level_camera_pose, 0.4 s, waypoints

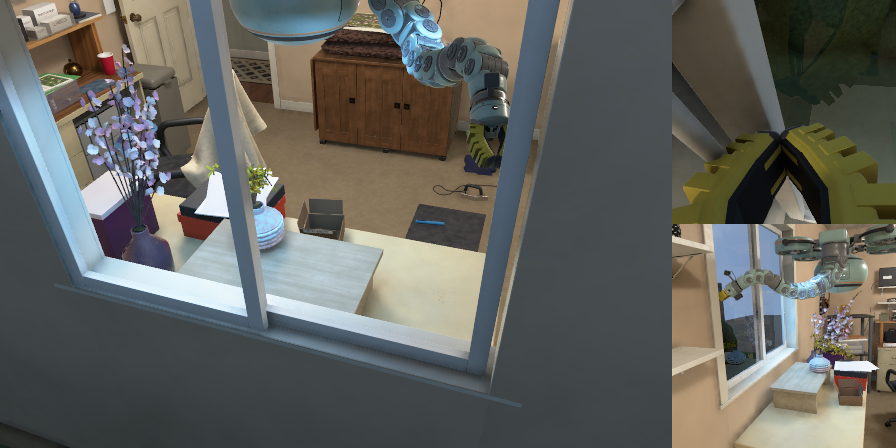R 255 465 811, -5 50 -86, -100 -1 5, 0. Camera 1216, -2 59 81, 100 3 0
R564616453495550414400499505000

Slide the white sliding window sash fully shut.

R567616453496550414400499504000
